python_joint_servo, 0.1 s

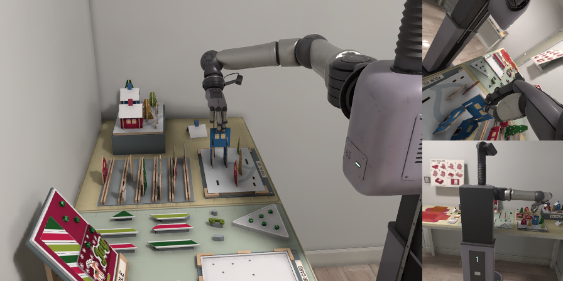R joints 84 98 83 76 -46 -95 -114, 304 -459 134, 0 11 -99, 0 99 11, 0, tips 13 34 104, 21 43 105, 6 43 105, -8 36 47. Torso joints 792. Base. Camera 451 622 614, -10 -90 -43, -99 11 1
arm.servo_j([1.467, 1.703, 1.454, 1.333, -0.811, -1.664, -1.997])
arm.gripper.move(0.000)
arm.move_thumb(0.013, 0.034, 0.104)
arm.move_index(0.021, 0.043, 0.105)
arm.move_middle(0.006, 0.043, 0.105)
arm.move_ring(-0.008, 0.036, 0.047)
torso.move(0.792)
base.move(0.000, 0.000, 0.000)

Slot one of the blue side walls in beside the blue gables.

arm.servo_j([1.459, 1.699, 1.438, 1.327, -0.806, -1.649, -2.013])
arm.move_thumb(0.018, 0.066, 0.085)
arm.move_index(0.015, 0.026, 0.096)
arm.move_middle(0.004, 0.028, 0.095)
arm.move_ring(-0.008, 0.036, 0.048)
